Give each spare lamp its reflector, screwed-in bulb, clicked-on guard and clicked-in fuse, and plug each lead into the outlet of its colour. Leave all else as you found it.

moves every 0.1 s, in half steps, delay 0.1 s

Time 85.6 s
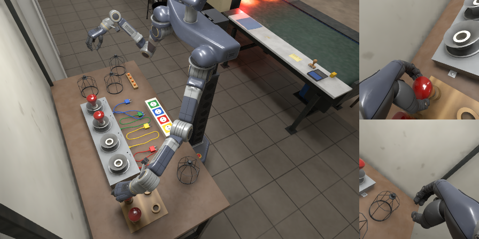C552 R377711555473594479425466443020t515529624i524565626m507564625r490540566l479539559e458731587 L454757342500600501600500498050t515486624i524421625m506421625r490458557l478458551e516715404

L500450506
L497420514500496500500e504492493
L485414536500492500500
L473424561500488500500
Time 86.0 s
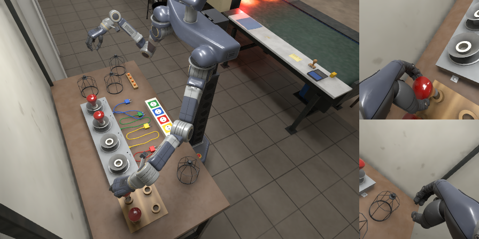C552 R377711555473594479425466443020t515529624i524565626m507564625r490540566l479539559e458731587 L454747343500600500600500499050t515486624i524421625m506421625r490458556l478458551e516715404

L464436578500486500500
L462442582500486500500
L461454587500486500500
L461464589500486500500
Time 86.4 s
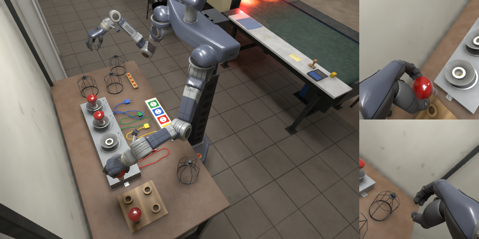C552 R377711555473594479425466443020t515529624i524565626m507564625r490540566l479539559e458731587 L445731360500600499599500511050t515486624i524421625m506421625r490458556l478458551e514720409

L458478592503486500500
L456488594503486500500
L455496595500484500500
L456498596500484500500
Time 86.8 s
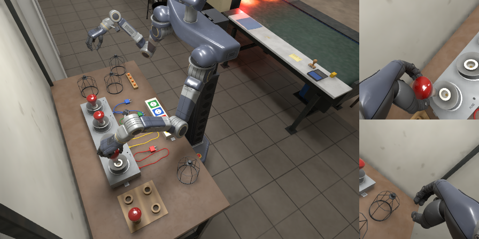C552 R377711555473594479425466443020t515529624i524565626m507564625r490540566l479539559e458731587 L436727381500600500598500522050t515486624i524421625m506421625r490458556l478458551e510725417

L458498595500486500500
L458498595500486500500
L456500594501486501500
L458506589501486501500
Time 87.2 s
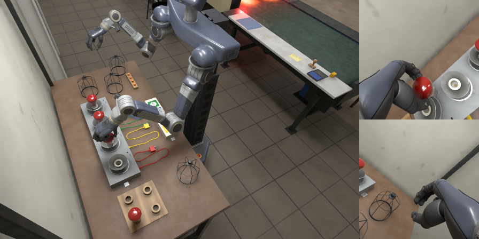C552 R377711555473594479425466443020t515529624i524565626m507564625r490540566l479539559e458731587 L425727402500600500594500533050t515486624i524421625m506421625r490458556l478458551e505728425

L471532566500490500500
L486556538500494500500
L495548515
L500526503
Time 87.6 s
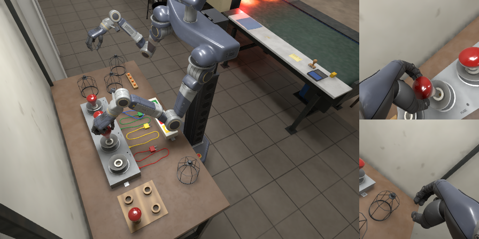C552 R377712555473594479425466443020t515529624i524565626m507564625r490540566l479539559e458731587 L419736415500600500592500539050t515486624i524421625m506421625r490458556l478458551e504731432

L503510497
Lt500482497i500509499r500499499
hold
hold
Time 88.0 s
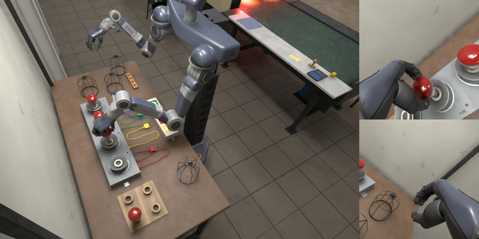C552 R377712555473594479425466443020t515529624i524565626m507564625r490540566l479539559e458731587 L419738415500600500592500539050t515486624i524421625m507421625r490457556l478458551e506733433

hold
hold
L504500499
hold
hold
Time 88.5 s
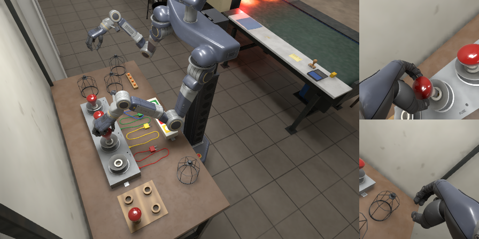C552 R377712555473594479425466443020t515529624i524565626m507564625r490540566l479539559e458731587 L419738414500600500592500539050t515486624i524421625m507421625r490457556l478458551e506733433

hold
L501500499
L503504497
L504506499
L503508500
L503512500
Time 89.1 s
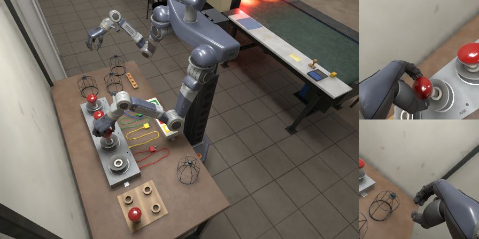C552 R377712555473594479425466443020t515529624i524565626m507564625r490540566l479539559e458731587 L420739414500600500592500539050t515486624i524421625m507421625r490457556l478458551e506733433

L503518500
L501516499t502482498i498509499
L501512499500508500500
L503506500500544500500
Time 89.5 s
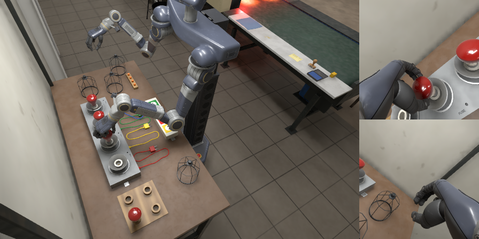C552 R377712555473594479425466443020t515529624i524565626m507564625r490540566l479539559e458731587 L420742414500600500592500539050t515486624i524421625m507421625r490457556l478458551e508734434

L503500500500584500500e504484460
L503502500500602500500
L503502500500604500500
L503500500501606501500
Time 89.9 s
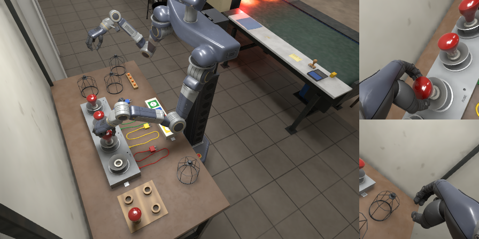C552 R377711555473594479425466443020t515529624i524565626m507564625r490540566l479539559e458731587 L419743414501600499599499488050t516487624i523421625m506421625r490457556l478458551e508731428

L503500500501606501500
L503500500500606500500
L503500500500598500500
L504498499501560501500
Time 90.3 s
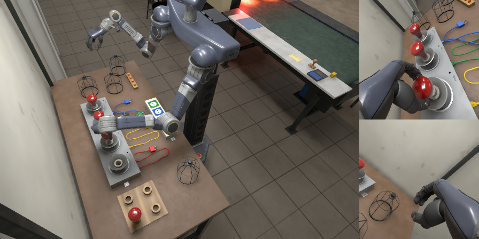C552 R377712555473594479425466443020t515529624i524565626m507564625r490540566l479539559e458731587 L419743414500600500568500427050t516487624i523421625m506421625r490457556l478458551e498718417

L504498499501520501500
Lt499481497m500509498
hold
Lt499486498i500507499m500507498
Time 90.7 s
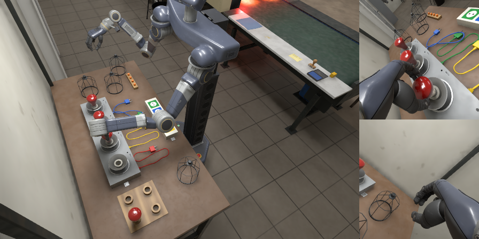C552 R377712555473594479425466443020t515529624i524565626m507564625r490540566l479539559e458731587 L419743414500600500536500407050t516486624i523421625m506421625r490457556l478458551e493712415

Lt501495500i500502500m500503500
Lt501501500i500499500m500499500
Lt501502500i500498500m500498500
Lt501503500i500497500m500497500
Lt501504500i500496500m500497500
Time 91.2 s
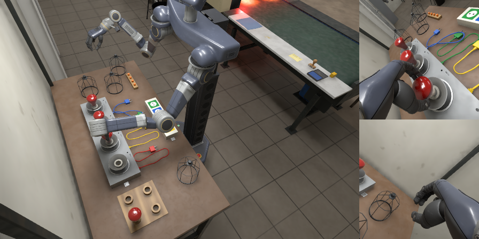C552 R377712555473594479425466443020t515529624i524565626m506564625r490540566l479539559e458731587 L419743414500600500537500407055t516488624i524419626m506418625r490457556l478458551e493712415

Lt500507500i500493500m500493500r500502504l500501504
Lt499505500i500495500m500495500l500501503
Lr500502507l501502505
Ll500501503
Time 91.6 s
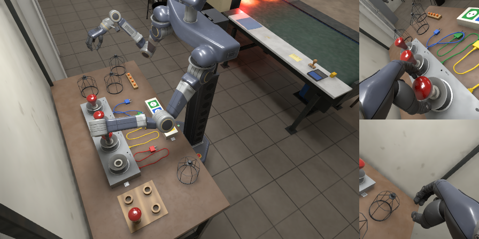C552 R377712555473594479425466443020t515529624i524565626m507564625r490540566l479539559e458731587 L420743414500600500537500407067t516494625i524412626m506412626r490459559l478460554e493712415

Lr500500504l500500503
L503494500r500500502l500500503
L501482499r500500502l500500502
L503452489500494500500r500500502
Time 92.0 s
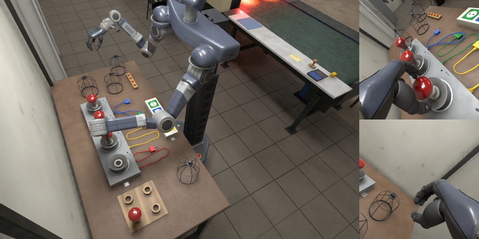C552 R377712555473594479425466443020t515529624i524565626m507564625r490540566l479539559e458731587 L420743414500600500537500407068t515495624i524412626m506412625r490459564l478460557e493712415

L505430473500488500500l501500501
L509452448500476500500
L509488428500466500500
L511506418500462500500
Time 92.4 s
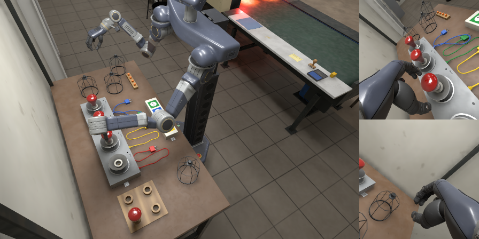C552 R377712555473594479425466443020t515529624i524565626m507564625r490540566l479539559e458731587 L420732406500600500549500413068t515495624i524412626m506412625r490460566l479460559e493708412

L509508417500462500500
L511508418500464500500
L512508420500464500500
L512508420499462501500
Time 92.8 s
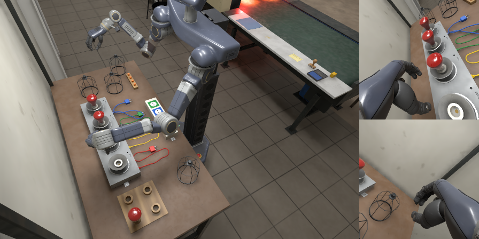C552 R377711555473594479425466443020t515529624i524565626m507564625r490540566l479539559e458731587 L422734390500600501569500428068t515495624i524412626m506412625r490459566l479460559e497707408

L514508421499462501500
L519508421497462500500
L523508423499462499500
L526508426500462500500
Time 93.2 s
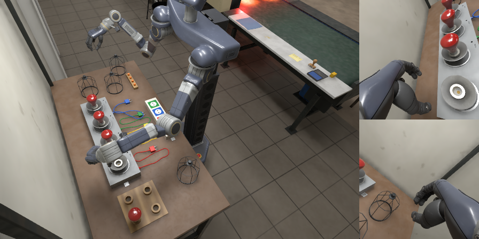C552 R377711555473594479425466443020t515529624i524565626m507564625r490540566l479539559e458731587 L425736370500600500589500454068t515495624i524412626m506412625r490459566l479460559e501705404

L529508426499462501500
L535510426499462501500
L539508430499462501500e526498484
L544510433500464500500
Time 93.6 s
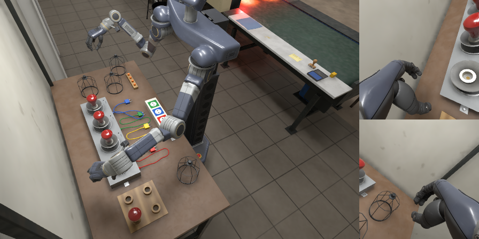C552 R377711555473594479425466443020t515529624i524565626m507564625r490540566l479539559e458731587 L432739353500600501598500482068t515495624i524412626m506412625r490459566l479460559e505704401

L547510436499464499500
L550510439497462500500
L554510443499462501500
L561510448500462500500
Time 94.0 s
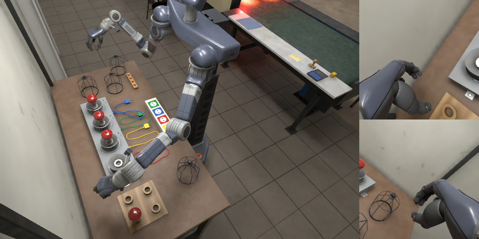C552 R377711555473594479425466443020t515529624i524565626m507564625r490540566l479539559e459730587 L442741339500600500599500511068t515495624i524412626m506412625r490459566l479460559e511705399

L564508451500462500500
L565510452500462500500
L566512454499464499500
L568516455499464499500
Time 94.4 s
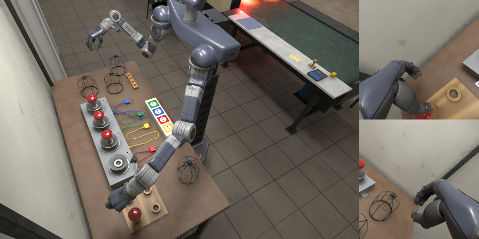C552 R377711555473594479425466443020t515529624i524565626m507564625r490540566l479539559e459730587 L456744327500600500592500539068t515495624i524412626m506412625r490459566l479460559e518709399

L563526459500466500500
L539548474500478500500
L516566491499490499500
L504550499
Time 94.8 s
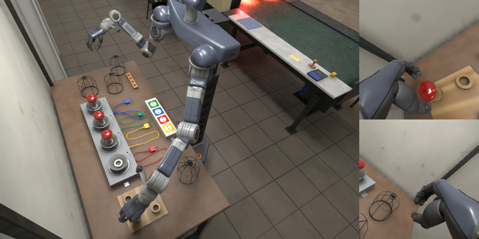C552 R377711555473594479425466443020t515529624i524565626m507564625r490540566l479539559e459730587 L467752320500600501582500557068t515495624i524412626m506412625r490459566l479460559e523712400

L500522503
L500504503
hold
hold
hold
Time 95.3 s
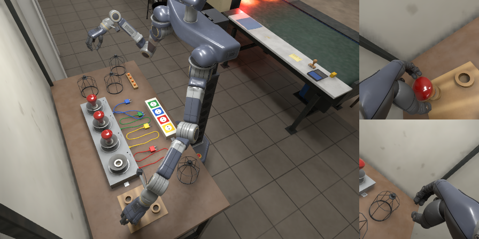C552 R377711555473594479425466443020t515529624i524565626m507564625r490540566l479539559e458730587 L467757320500600500582500558068t515495624i524412626m506412625r490460566l479460559e523714401

hold
hold
L500498503
L498498504
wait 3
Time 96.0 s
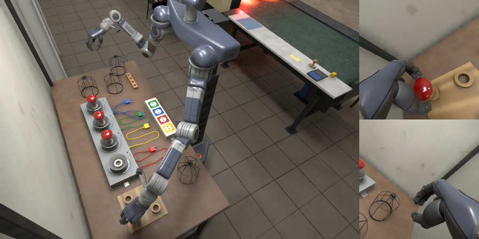C552 R377711555473594479425466443020t515529624i524565626m507564625r490540566l479539559e459730587 L466757320501600500582500558068t515495624i524412626m506412625r490460566l479460559e523714402

L503500500t500495500i500504500m500505500
hold
L503498500t500495500i500504500m500505500
Lt500496500i500505500m500505500
Lt500496500m500505500
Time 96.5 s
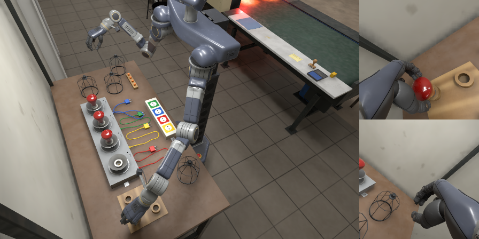C552 R377711555473594479425466443020t515529624i524565626m507564625r490540566l479539559e459730587 L466758320501600500582500558060t515491624i524416626m506416626r490460566l479460559e523714401

Lt500496500i500505500m500505500
Lt500501500i500505500m500500499
Li500505500
Lt500493499i500502499m500504499r500500499
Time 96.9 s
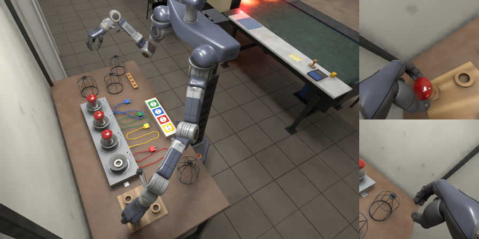C552 R377711555473594479425466443020t515529624i524565626m507564625r490540566l479539559e459730587 L467757320501600500582500558054t515490625i524421626m506420626r490460566l479460559e523714401

Lt501485499i499504499m500507499r500500497l500500498
Lt501480498i499506499m500509499
Li499508499r500500497l500500497
Lt501482498i499509499m500510498r500500497
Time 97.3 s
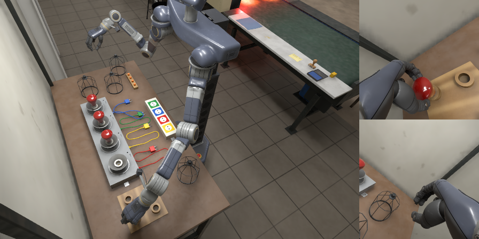C552 R377711555473594479425466443020t515529624i524565626m507564625r490540566l479539559e459730587 L467757320501600500582500558051t516488624i524421625m506421625r490460564l479460558e523714401

Lr500500497l501499498
Lr500500497l501499498
hold
Lr500499497l500500498
L503494503
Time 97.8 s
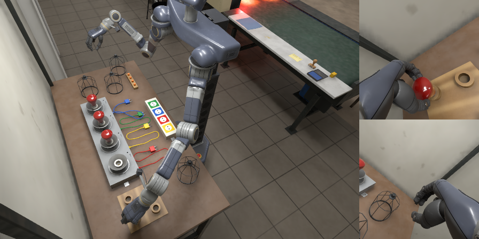C552 R377711555473594479425466443020t515529624i524565626m507564625r490540566l479539559e459730587 L467757320501600500582500558051t516488625i524422625m506421625r490460560l479459554e523714401

L503484503l500500498
L500452506r499499498l500499498
L494424514e507490490
L483430543500496500500
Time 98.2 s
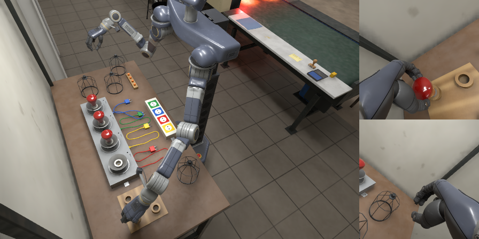C552 R377711555473594479425466443020t515529624i524565626m506564625r490540566l479539559e458730587 L466753320500600500582500558051t516488625i524422625m506421625r490459557l479459552e523714401

L470452573501492501500
L461466589501492501500
L458472592500492500500
L458474592501492499500
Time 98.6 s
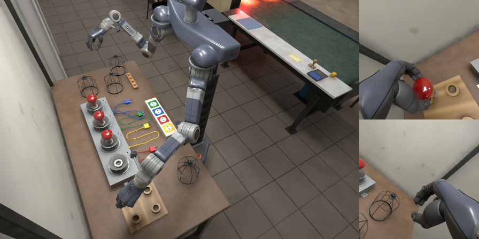C552 R377711555473594479425466443020t515529624i524565626m507564625r490540566l479539559e458731587 L460741333500600500579500561051t516488625i524422625m506422625r490458556l478459551e524719406

L459474591501492499500
L459474591500492500500
L459476591500492500500
L461474589503492500500
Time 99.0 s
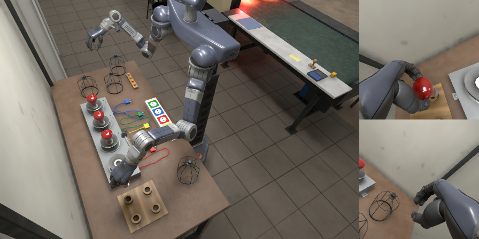C552 R377711555473594479425466443020t515529624i524565626m507564625r490540566l479539559e458731587 L451735354500600499575500566051t516488625i524422625m506422625r490458556l478459551e521725413

L459474591503492500500
L459476591500492500500e476502512
L462482585500492500500
L473514561
